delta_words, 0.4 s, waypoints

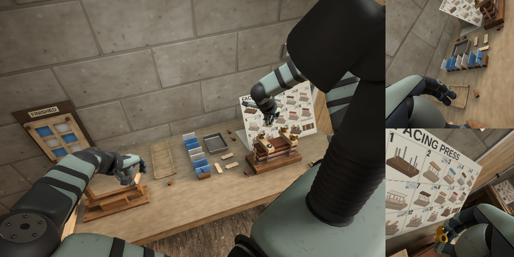R 286 554 716, 0 100 4, 73 -3 68, 7, tips 13 29 104, 21 50 106, 5 48 105, -8 36 48. L -248 505 420, 0 100 0, -37 0 -93, 41, tips 13 -12 105, 20 -66 105, 5 -66 105, -8 -34 55. Base. Camera 779, -7 61 79, 99 12 0

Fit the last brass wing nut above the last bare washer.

R left 2 up 2 near 2 tipaway 0 close 7t502513496i498491497m500495498r500500500 L left 2 near 3 tipaway 0 open 1t500500500i500500500m500500500r500500500 B472505451
